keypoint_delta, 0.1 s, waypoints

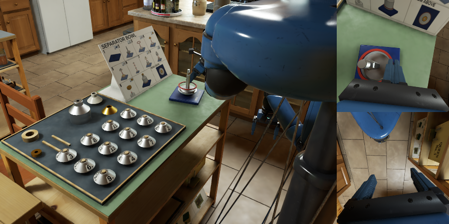R 485 820 1135, 0 100 -2, -93 1 37, 94. L 121 621 1325, -52 83 22, 40 0 92, 4. Base. Camera 1579, 1 53 85, 100 -2 0

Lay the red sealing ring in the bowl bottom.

R500499500500501500500501499 L500512500505500511495500487 B500501500
